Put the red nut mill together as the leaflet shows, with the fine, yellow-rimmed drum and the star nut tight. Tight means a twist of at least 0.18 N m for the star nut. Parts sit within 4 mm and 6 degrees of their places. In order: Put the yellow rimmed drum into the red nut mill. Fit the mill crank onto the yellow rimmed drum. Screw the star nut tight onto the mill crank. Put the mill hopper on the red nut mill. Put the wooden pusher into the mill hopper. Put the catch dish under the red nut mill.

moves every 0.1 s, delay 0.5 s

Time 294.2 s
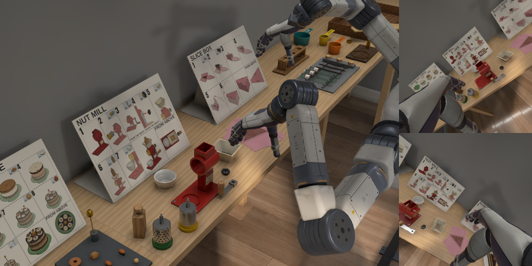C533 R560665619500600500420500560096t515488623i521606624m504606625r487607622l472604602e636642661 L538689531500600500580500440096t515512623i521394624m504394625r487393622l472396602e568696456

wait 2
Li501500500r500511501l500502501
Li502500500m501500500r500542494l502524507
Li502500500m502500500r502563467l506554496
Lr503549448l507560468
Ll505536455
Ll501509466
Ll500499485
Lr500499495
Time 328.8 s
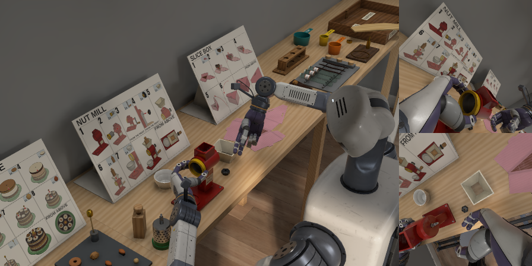C533 R537740603472544415482585549044t515517625i524576626m506577626r490541566l478539559e632704599 L498742576559503580580500441054t515488624i523419625m506419625r490457556l478458551e488750441

R537494489528479504500
R535494489528479504500
R532495489527480505500 Lt503466493i499519497m499516497
R527496490524482504500e539481467
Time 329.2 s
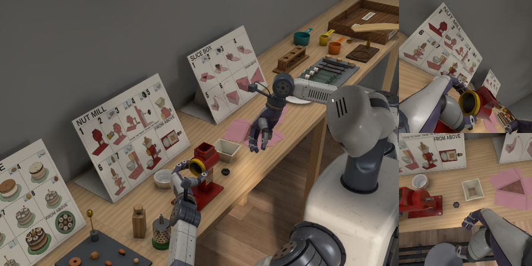C533 R552738600491574433461559570044t515517625i524576626m506577626r490541566l478539559e647698595 L498742576559503580580500440054t515488624i523419625m506419625r490457556l478458551e488750441

R521497492520485503500e530486471
R512499496514490503500e520493479
R506500498508494502500
R502500500504497501500 Lt503468493
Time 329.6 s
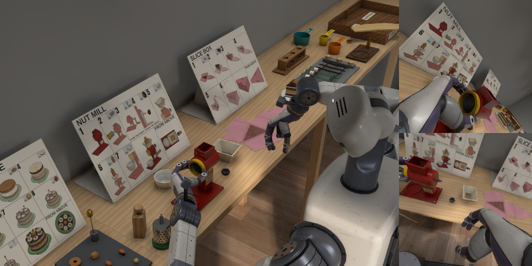C533 R568736597501594467437526573044t515517625i524576626m506577626r490541566l478539559e666689584 L498742576559503580580500441054t515488624i523419625m506419625r490457556l478458551e488750441

hold
R500501500
hold
hold
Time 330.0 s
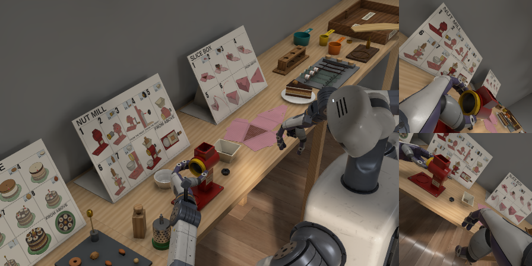C533 R576735594501600496422503562044t515517625i524576626m506577626r490541566l478539559e678683572 L498742575559503580580500441054t515487624i524418625m505419626r490457556l478458551e488750441

hold
R499503499497495498500t500497500i500503500m500503500 Lt501483498i499509499m500508498
R497508495493489495500 Lt499500500i500501500m500501500
R492522485489480492500 Lt500502500i500498500m500498500
R487536475488474492500 Lt500504500i500496500m500496500
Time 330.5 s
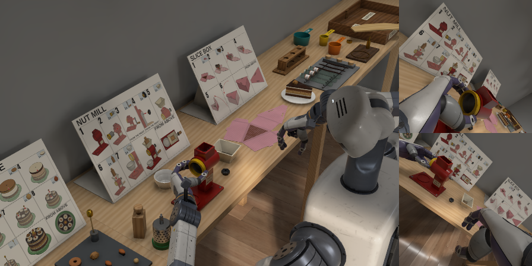C533 R577735594500600500420500560044t515517625i524576626m506577626r490541566l478539559e679683571 L498742575559503580580500441054t515488624i524419625m505419626r490457556l478458551e488750441

R482546466489472495500 Lt500510500i500490500m500490500r500501502l500501501
R479549462492473498500 Lt500510500i500488500m500490500r500501504l501503503
R477550460496476501500 Lt500505500i500495500m501495500l500501504
R476549459500479504500 L499500499i500501500r500501506l500501503
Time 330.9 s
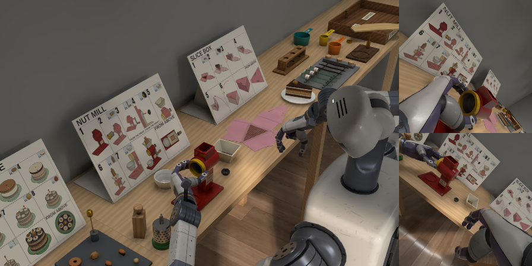C533 R576738593505600494414507551049t515515625i524579626m506579626r490541566l478539559e678683573 L498742575559503580580500441057t515489625i524417625m505418626r490457556l478458551e488750441

R475549458503481506500 L496500496t500499500l500499504
R475547459505483507500 L494500491r500501505l501501504
R474546459508485508500 L490498485499500501500i500501500r500500502
R474544460510487509500e463539509 L488495481498500503500r500500502l501501502
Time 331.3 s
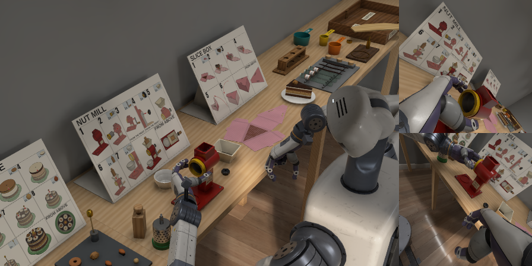C533 R569756579516598484403518514050t515514625i524579626m506579626r490541566l478539559e668689583 L498742576560504580580500440077t515499625i524406626m505408626r490459559l478460553e488750441

R474542461513488510500e463542505 L492482477493500510500
R475540464515489510500 L500468473486500517500
R475539464517489511500 L507457465481501522500
R475539463519490511500 L513454458478503525500
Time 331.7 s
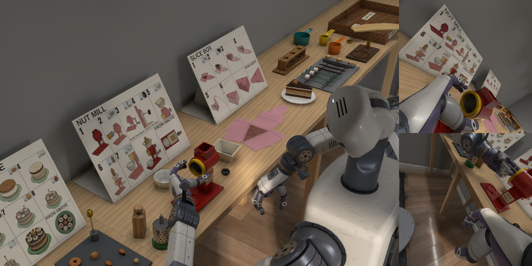C533 R558776562511599493401510488050t515514625i524579626m506579626r490541566l478539559e654701591 L496742573560504580580500440075t515498625i524408626m506408626r490460565l478461558e487750439

R474539463523491512500 L518454454477504525500
R476536466525491512500 L521455454476505525500e479408484
R483527475523493510500 L524458455476507524500
R489516485519495507500 L528458455476510523500
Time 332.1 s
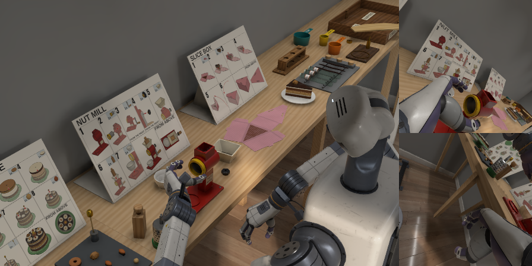C533 R547793548498599512404502472050t515514625i524579626m506579626r490541566l478539559e639718593 L494734563557524579580506440075t515498625i524409625m506408626r490460566l479461559e477739431

R496507494511498504500 L532461456476512522500
L534462457476514522500
R500501501 L538464459476517521500
L541467463478520520500
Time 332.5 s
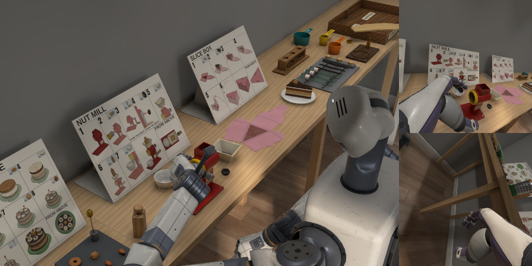C533 R536808534480589540409499459050t515514625i524579626m506579626r490541566l478539559e625742584 L500717544545564563573514434075t515498625i524409625m506408626r490460566l479461559e464706422

L542472468481524520500e515453516
L541478473485526519500e515461517
L531486483489523514500
L520492492494518510500
